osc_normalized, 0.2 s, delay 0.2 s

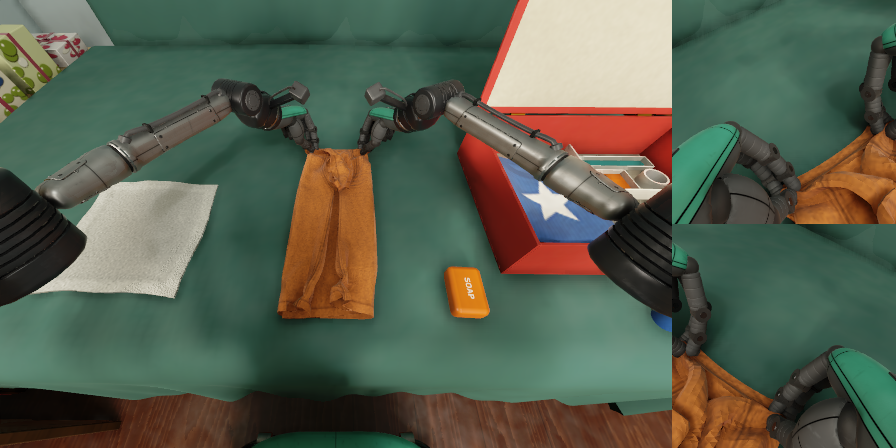R 786 -69 16, -6 34 -94, 98 18 0, 0, tips 19 44 122, 22 57 126, 7 53 123, -10 43 56, -22 41 51. L 791 59 16, -7 -34 -94, -97 22 0, 0, tips 16 -47 121, 23 -57 125, 6 -57 124, -10 -43 56, -22 -42 51. Base. Head 0 27. Camera 294 0 435, 56 0 -83, 0 -100 0

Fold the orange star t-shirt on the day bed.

[0.000, 0.000, 0.000, 0.000, 0.000, 0.000, 1.00, 0.000, 0.000, 0.000, 0.000, -0.006, -0.005, 0.000, 0.000, 0.000, 0.000, 0.000, 0.000, 0.000, 0.000, 0.000, 0.000, 0.000, 0.000, 0.000, 0.000, 0.000, 1.00, 0.000, 0.000, 0.000, 0.000, 0.000, 0.000, 0.000, 0.000, 0.000, 0.000, 0.000, 0.000, 0.000, 0.000, 0.000, 0.000, 0.000, 0.000, 0.000, 0.000]
